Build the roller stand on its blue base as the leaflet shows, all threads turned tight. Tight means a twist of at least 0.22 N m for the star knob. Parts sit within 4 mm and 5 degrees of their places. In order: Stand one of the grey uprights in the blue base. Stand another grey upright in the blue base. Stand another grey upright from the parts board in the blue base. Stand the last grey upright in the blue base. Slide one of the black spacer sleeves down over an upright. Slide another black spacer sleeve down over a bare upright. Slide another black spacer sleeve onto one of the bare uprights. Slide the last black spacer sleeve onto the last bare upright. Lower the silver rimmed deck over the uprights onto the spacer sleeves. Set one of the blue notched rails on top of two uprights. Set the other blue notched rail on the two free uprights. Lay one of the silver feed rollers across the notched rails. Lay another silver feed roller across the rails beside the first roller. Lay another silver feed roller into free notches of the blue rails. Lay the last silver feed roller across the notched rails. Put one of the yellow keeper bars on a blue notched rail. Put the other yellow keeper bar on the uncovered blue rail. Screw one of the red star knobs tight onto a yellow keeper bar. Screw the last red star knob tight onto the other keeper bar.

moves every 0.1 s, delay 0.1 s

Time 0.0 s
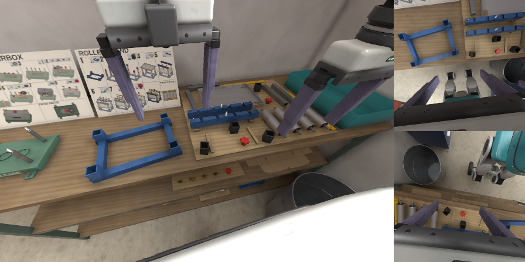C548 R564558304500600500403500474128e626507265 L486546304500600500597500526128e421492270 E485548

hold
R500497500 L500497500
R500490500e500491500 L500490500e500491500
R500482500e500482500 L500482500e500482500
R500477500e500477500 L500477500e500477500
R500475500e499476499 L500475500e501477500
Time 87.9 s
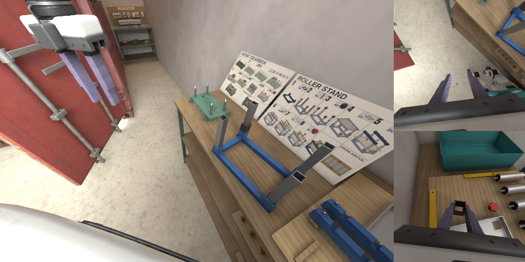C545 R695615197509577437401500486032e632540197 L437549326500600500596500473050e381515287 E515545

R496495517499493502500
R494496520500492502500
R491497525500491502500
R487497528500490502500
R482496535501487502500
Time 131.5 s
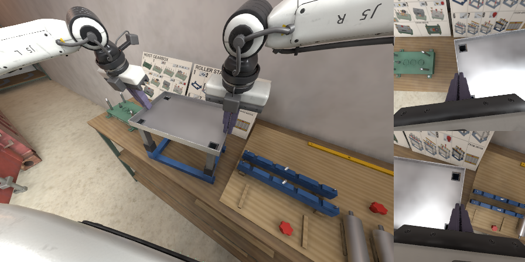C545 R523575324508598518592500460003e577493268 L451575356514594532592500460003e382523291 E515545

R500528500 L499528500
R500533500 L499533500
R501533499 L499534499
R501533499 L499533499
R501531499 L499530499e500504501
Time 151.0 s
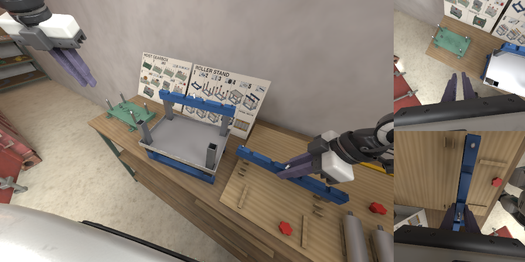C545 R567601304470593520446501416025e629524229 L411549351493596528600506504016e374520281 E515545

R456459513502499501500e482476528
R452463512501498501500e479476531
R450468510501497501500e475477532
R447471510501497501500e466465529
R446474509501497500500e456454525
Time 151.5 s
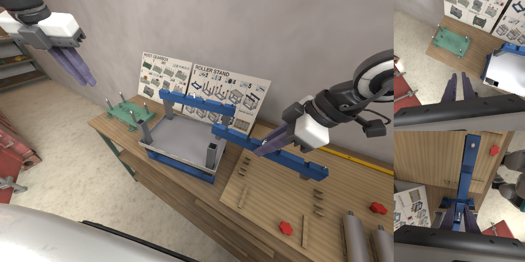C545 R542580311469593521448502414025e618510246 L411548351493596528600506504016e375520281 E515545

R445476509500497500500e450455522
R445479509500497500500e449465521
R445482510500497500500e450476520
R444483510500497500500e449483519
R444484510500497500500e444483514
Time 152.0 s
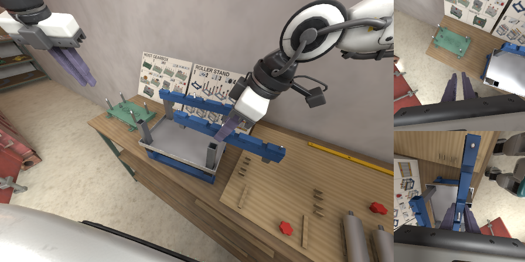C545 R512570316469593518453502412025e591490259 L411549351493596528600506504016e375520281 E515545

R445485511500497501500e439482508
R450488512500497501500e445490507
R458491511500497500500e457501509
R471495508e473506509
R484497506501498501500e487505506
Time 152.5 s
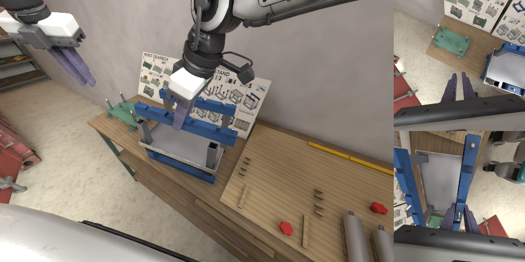C545 R483565321470594514458500409025e561485265 L411548351493596528600506504016e375520281 E515545

R494498504e495503504
R499498502e499502502
R500498500e500501501
hold
hold
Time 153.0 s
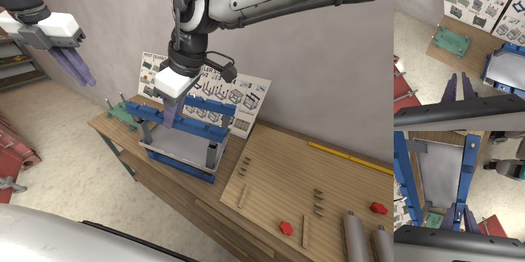C545 R478566323469594514460501408025e556487268 L411548351493596528600506504016e375520281 E515545

hold
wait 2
R501499499500500501500
R501501499
R501504500
R501505500499500500500
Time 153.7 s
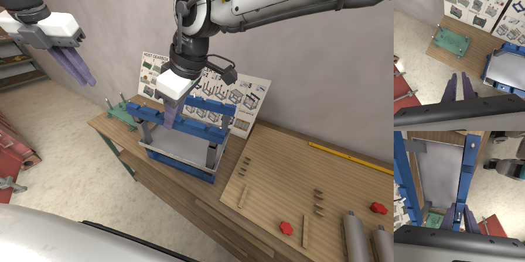C545 R478567323468594514460500408025e557487268 L411548351493596528600506504016e375520281 E515545

R500507499
R500508499
R500509499
R501508499
R501505499
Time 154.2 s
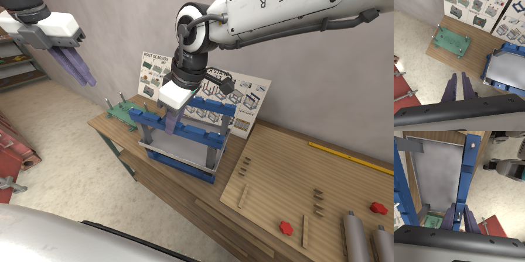C545 R478573323469594513460499408025e556489270 L411548351493596528600506504016e375520281 E515545

R501501500
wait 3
R501497500
hold
hold
R500497499
R501497499
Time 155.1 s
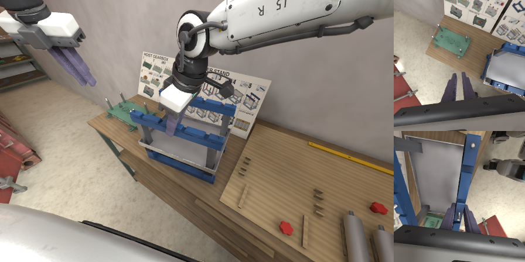C545 R478574323469594513460499408025e557490270 L411548351493596528600506504016e375520281 E515545

hold
hold
hold
R500500500500500500513
hold
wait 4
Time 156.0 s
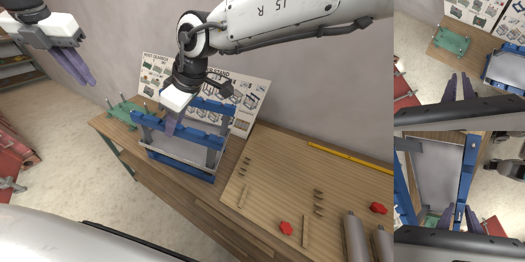C545 R478574324469594513460500408038e556490270 L411548351493596528600506504016e375520281 E515545

R500499499
R500492499
R500484499500500500516
R501478499500499500500
R504476497500498500500
R516481492499496500500
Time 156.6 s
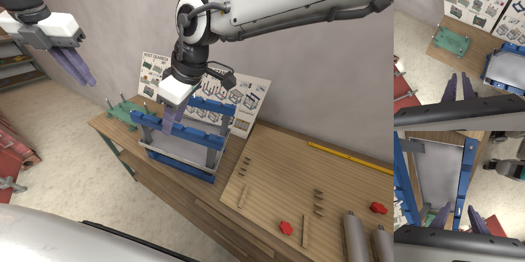C545 R479568323469594513461500408054e557488269 L411548351493596528600506504016e375520281 E515545

R530488486499493501500
R544495480498491501500
R553501476498489501500
R556506475498488501500
R557509475498488500500
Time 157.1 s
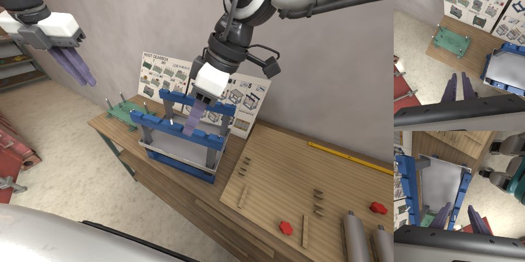C545 R497562315466594507473497404054e577486263 L411548351493596528600506504016e375520281 E515545

R557512476498487500500
R557514476497487501500
R557517477498487501500
R556518477499486500500
R555519477499485500500
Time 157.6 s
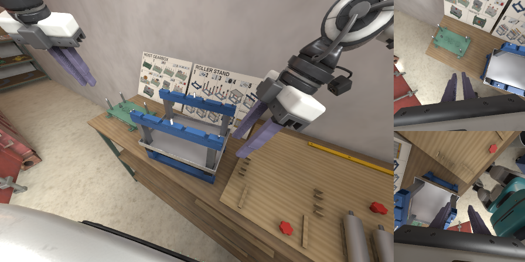C545 R528569302463593496497495400054e604495251 L411548351493596528600506504016e375520281 E515545

R555520477499485500500
R555522477499484500500
R555523477500484500500
R554524477500483500500e520521473
R554525477500483500500e516519474
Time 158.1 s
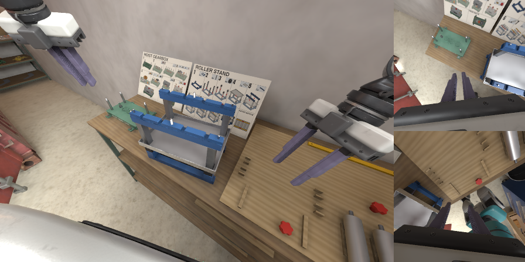C545 R558580289464592486526495404054e622509236 L411548351493596528600506504016e375520281 E515545

R553526477501482500500e514520475
R552527475501482500500e513523475
R551528474502481500500e512526473
R550529474502481499500e509524475
R549530473502481499500e506519475
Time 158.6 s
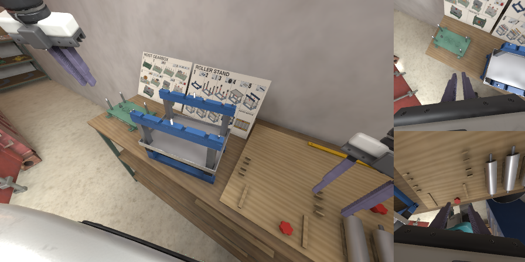C545 R587595276469592476557498418054e630522221 L411548351493596528600506504016e375520281 E515545

R547530472502481499500e505518473
R542529473503482499500e503519476
R535526476502485499500e502516478
R523520483501489499500e500509487
R512513491501493499500e500503494
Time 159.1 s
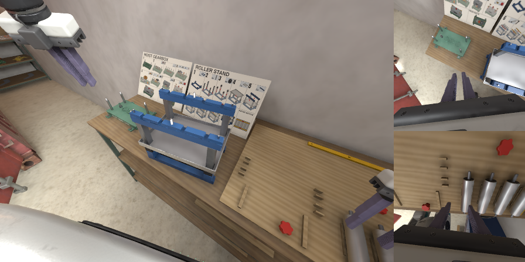C545 R610611261478593472580501441054e633532207 L411548351493596528600506504016e375520281 E515545

R505507496
R502504498500499499500
R501502500500499499500
hold
hold
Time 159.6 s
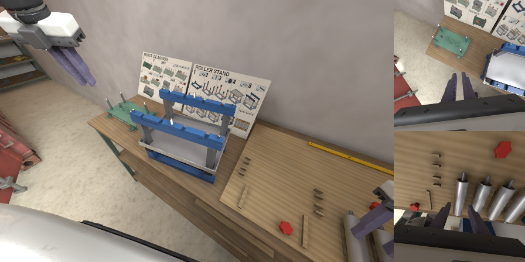C545 R614615258481594471584500446054e633533205 L411548351493596528600506504016e375520281 E515545

R500501500
R500506501
R500513502
R500520502
R500524501
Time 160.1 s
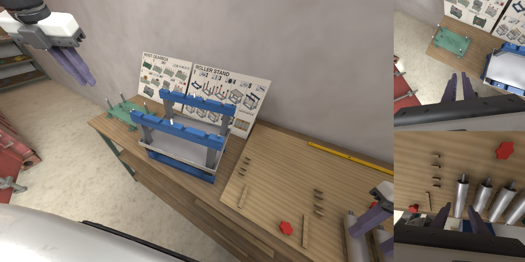C545 R614618259482594471584500446054e633533206 L411548351493596528600506504016e375520281 E515545

R500521500
R500515500
R500508500
R500504500501500500460
R500502500501500500460
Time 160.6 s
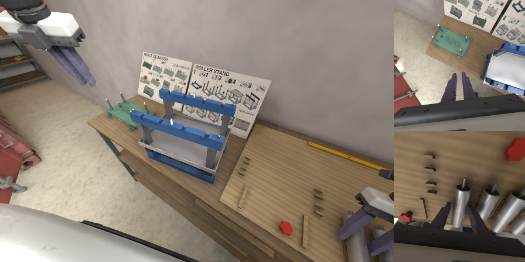C545 R614627259482594471585500447054e633534210 L411548351493596528600506504016e375520281 E515545

R500500500500500500460
hold
R500500500500500500460
R500500500500500500490
R500498500500500500490
R500492500500500500490
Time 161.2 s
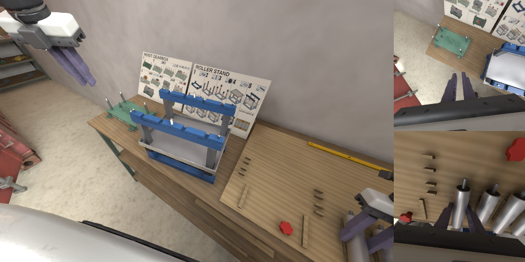C545 R614627259481594471584500446042e633535209 L411548351493596528600506504016e375520281 E515545

R500484500500499500500
R500477500500498500500
R500478501501496500490
R498484504502489499490
R494487509503481499490
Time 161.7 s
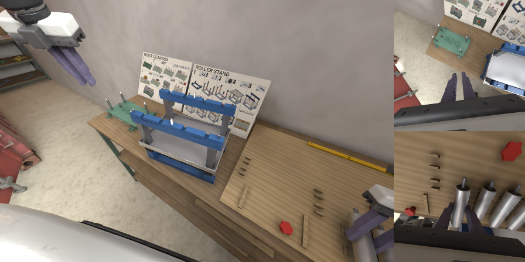C545 R614621259482594472586501449039e633534207 L411548351493596528600506504016e375520281 E515545

R489485514504476499500
R485481518505473499500
R481477521505472499500
R479476523505472499500
R477475525505472499500
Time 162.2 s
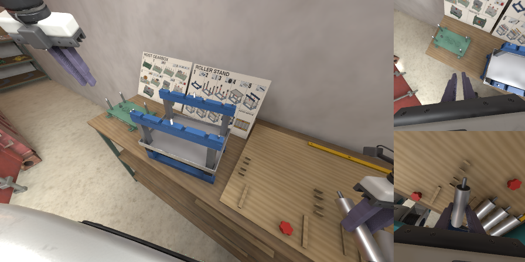C545 R607611267497597475600501492039e632530214 L411548351493596528600506504016e375520281 E515545

R475474526504472499500
R473474528504472499500
R471474528504472500500
R469473528504472500500
R467472529504471499500
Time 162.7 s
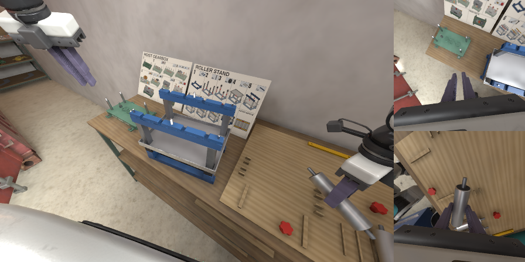C545 R593598281511598485589497545039e628523230 L411548351493596528600506504016e375520281 E515545

R466472530503471499500e481480533
R464472530502472499500e478479533
R462472530502472499500e475481533
R461473530501472498500e472483533
R460474530501472497500e468484532
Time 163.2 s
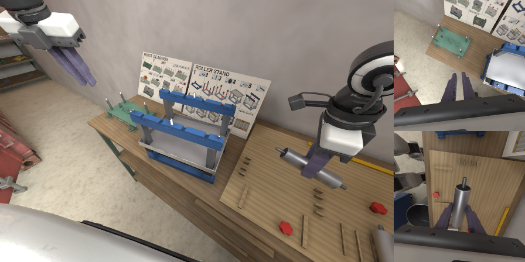C545 R574583298518598498552492585039e617513248 L411548351493596528600506504016e375520281 E515545

R458474529500472497500e465485531
R456475529500471497500e463486529
R456476529500471496500e460487527
R455478528500472496500e458489524
R453479527500472496500e456491522
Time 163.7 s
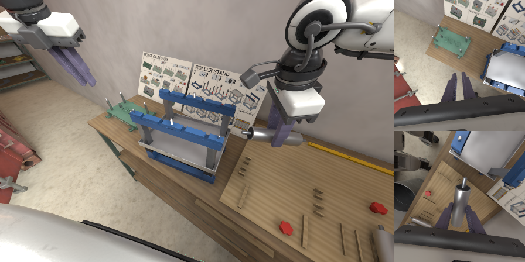C545 R551569314522597508500491600039e597505265 L411548351493596528600506504016e375520281 E515545

R452481526500471496500e456493519
R451484526500471496500e455495516
R451487525500472496500
R451489523500472496500
R451494522500471497500
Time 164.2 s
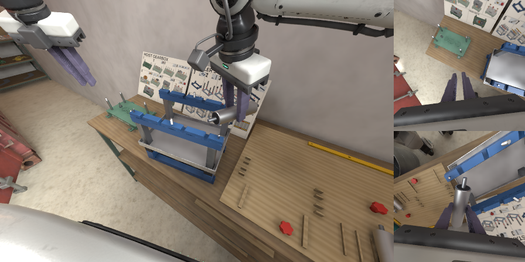C545 R524560328523596519448495585039e572501275 L411548351493596528600506504016e375520281 E515545

R452499520501471497500
R459505517501474497500
R467510513501477497500
R479512508501484499500
R490512503501490500500
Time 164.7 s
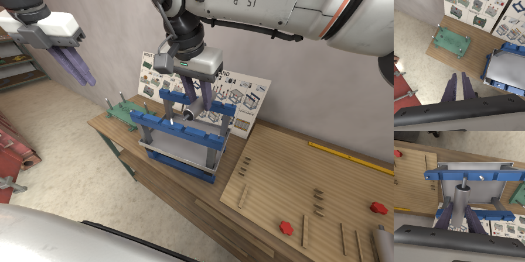C545 R500561338517594529413500549039e553505279 L411548351493596528600506504016e375520281 E515545

R497508501500495500500
R500504501500498500500
hold
hold
R500499499500500499500
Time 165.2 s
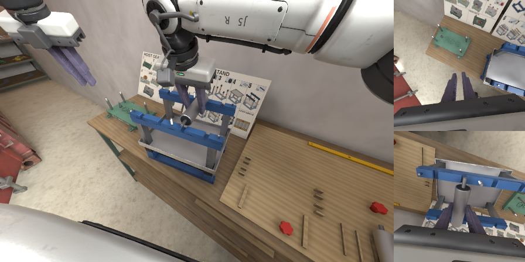C545 R497565339514594531408500540039e553507280 L411548351493596528600506504016e375520281 E515545

hold
hold
hold
R500500500501500500500
R500502500502499500500
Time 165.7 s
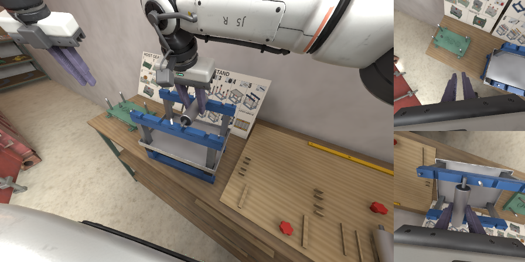C545 R497565339514594531408501540039e552507280 L411548351493596528600506504016e375520281 E515545

R500505499
R500507499
R500508500
R500507500
R500505500
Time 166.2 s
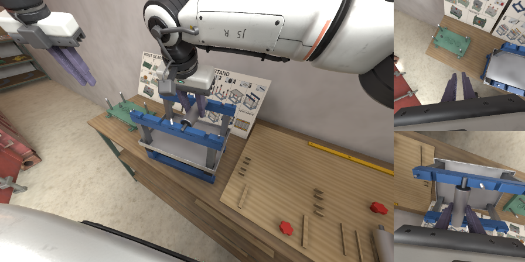C545 R497569339514594532408500539039e553508280 L411548351493596528600506504016e375520281 E515545

R500503500
hold
hold
R500501499500500500514
hold
hold
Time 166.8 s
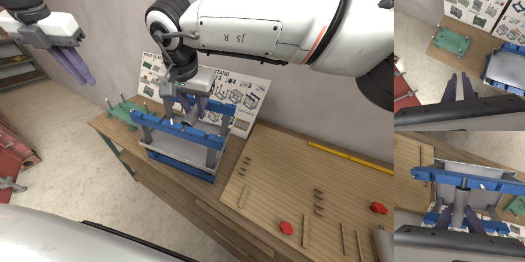C545 R497570339514594532408500540039e554509281 L411548351493596528600506504016e375520281 E515545

hold
R500499501
R500492501
R500483500
R500477499500501500500
